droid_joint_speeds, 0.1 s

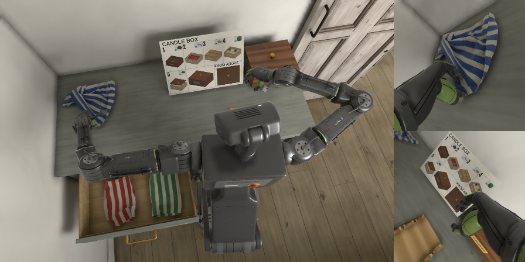R joints 95 59 -83 129 76 -61 43, 414 -114 1012, 2 13 -99, 82 57 9, 40, tips 15 19 124, 24 74 125, 6 74 125, -10 40 66, -21 39 59. L joints 55 102 -86 80 91 -26 18, 329 704 834, 0 -1 -100, -83 -55 0, 30, tips 15 -25 123, 24 -71 124, 6 -70 124, -10 -40 62, -21 -38 57. Torso joints 379. Base. Camera -220 157 2052, 37 0 -93, -4 -100 -2

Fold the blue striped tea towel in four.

[0.00, 0.00, 0.00, 0.00, 0.00, 0.00, 0.00, 0.59, 0.000, 0.000, 0.000, 0.000, 0.000, 0.000, 0.000, 0.000, 0.000, 0.000, 0.000, 0.000, 0.000, 0.000, 0.000, 0.00, 0.00, 0.00, 0.00, 0.00, 0.00, 0.00, 0.58, 0.000, 0.000, 0.000, 0.000, 0.000, 0.000, 0.000, 0.000, 0.000, 0.002, 0.001, 0.016, 0.000, 0.000, 0.000, 0.000, 0.000, 0.000, 0.00]
